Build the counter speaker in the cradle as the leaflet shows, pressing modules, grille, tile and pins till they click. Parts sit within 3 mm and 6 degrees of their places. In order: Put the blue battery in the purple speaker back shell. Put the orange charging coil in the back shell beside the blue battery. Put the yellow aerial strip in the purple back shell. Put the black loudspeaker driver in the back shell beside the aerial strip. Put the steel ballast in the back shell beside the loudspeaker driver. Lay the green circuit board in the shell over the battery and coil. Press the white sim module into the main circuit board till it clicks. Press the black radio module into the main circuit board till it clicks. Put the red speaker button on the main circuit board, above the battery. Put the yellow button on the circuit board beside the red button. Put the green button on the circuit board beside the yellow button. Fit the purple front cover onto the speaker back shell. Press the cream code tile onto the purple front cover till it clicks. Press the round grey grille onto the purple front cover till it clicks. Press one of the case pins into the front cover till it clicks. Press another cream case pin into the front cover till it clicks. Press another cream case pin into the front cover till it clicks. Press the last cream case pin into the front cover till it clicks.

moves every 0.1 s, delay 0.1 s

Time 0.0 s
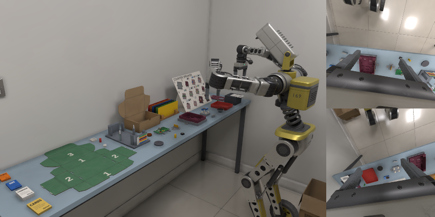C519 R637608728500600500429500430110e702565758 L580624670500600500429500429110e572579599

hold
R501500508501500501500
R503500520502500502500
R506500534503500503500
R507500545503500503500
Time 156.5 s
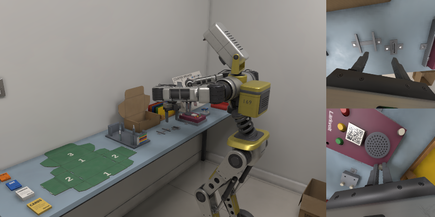C519 R547672736500600499400500498011e618603734 L514665671500600500586500552066e496599602

hold
hold
R500499500
hold
hold
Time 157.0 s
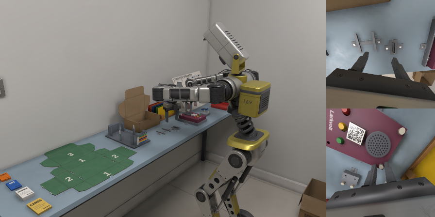C519 R548671736500600500400500498022e619602734 L514665671500600500586500552066e496599602

R500493500
R501481500
R509475503500498500500
R523480508499495500500
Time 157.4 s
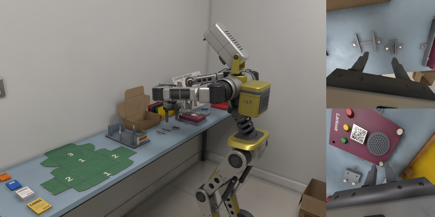C519 R550663737500600500400500496022e621599735 L514665671500600500586500552066e496599602

R537489513499492500504
R547498517500488500500
R552502518500485500500
R554503518500485499500
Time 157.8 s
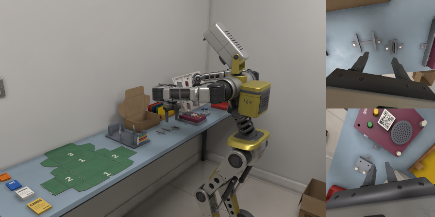C519 R568662744499600500402499480026e640597736 L514665671500600500586500552066e496599602

R550505517500487499500
R543509515500489500500
R531516511500493500500
R516524506
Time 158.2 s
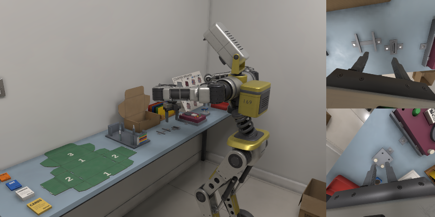C519 R587667751499600500407499464026e656597734 L514665671500600500586500552066e496599602

R505523502500499499500
hold
R500502500
hold
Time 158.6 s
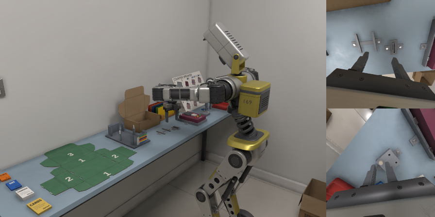C519 R588672751500600500407500464026e656599734 L514665671500600500586500552066e496599602

R499500500
R499502500
R499505499
R500509499
R500512499
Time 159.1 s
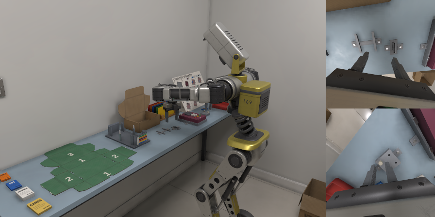C519 R588674751500600500407500464026e655599734 L514665671500600500586500552066e496599602

R500512500
R500509500
R500505500
R500502500500500501500
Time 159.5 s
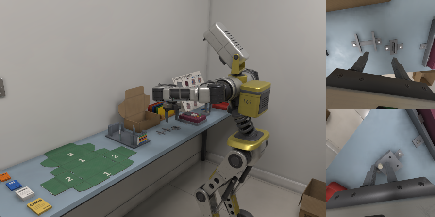C519 R588678751500600500407500464026e654601734 L514665671500600500586500552066e496599602

hold
hold
hold
R500500500500500500474
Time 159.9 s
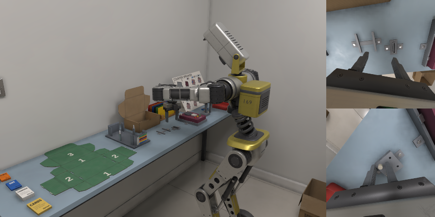C519 R588678751499600500407499464026e655601734 L514665671500600500586500552066e496599602

hold
hold
hold
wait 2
R500488500e502493500
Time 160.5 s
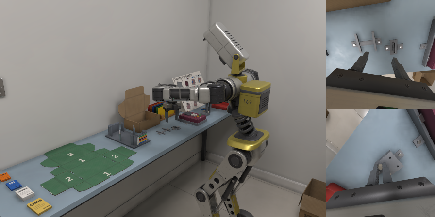C519 R588678751499600500407499464011e655601734 L514665671500600500586500552066e496599602

R500475499e504488500
R498464496500499500500
R495460490500497499500
R488468479500494499500
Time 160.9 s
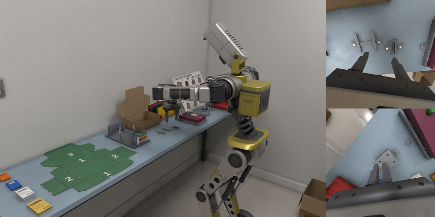C519 R587664748500600500408500462011e656596734 L514665671500600500586500552066e496599602

R482481466500490500500
R478491459500486500500
R477494458500483500500
R477495458499482500500
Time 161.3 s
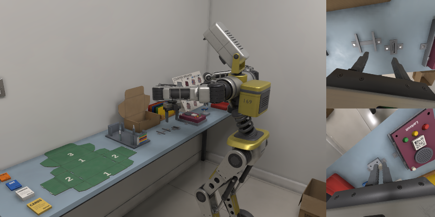C519 R578658732500600501417500444011e650595735 L514665671500600500586500552066e496599602

R478495459499482500500
R478495459500482500500
R478495459500482500500e467498502
R477495458500483500500e465497501
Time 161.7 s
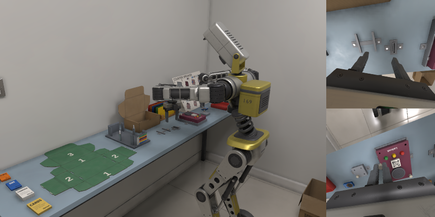C519 R569656714500600500435500424011e637596737 L514665671500600500586500552066e496598602

R477497457499485500500
R480507462499488500500
R485517471500491501500
R492524485500495501500
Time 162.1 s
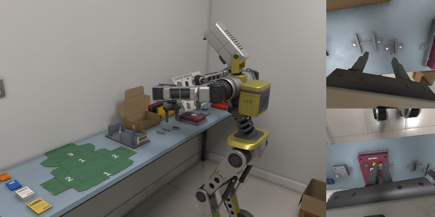C519 R560659698500600500451500413011e622598735 L514665671500600500586500552066e496598602

R497524495
R499515499
R500506500
hold
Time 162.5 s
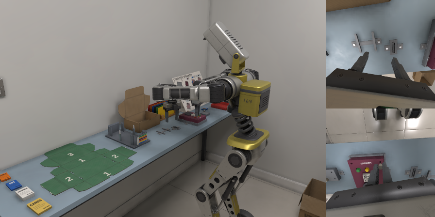C519 R559666696499600500452500412011e621601734 L514665671500600500586500552066e496598602

hold
R501501501
R501502501500500499500
R501504501
R500505500
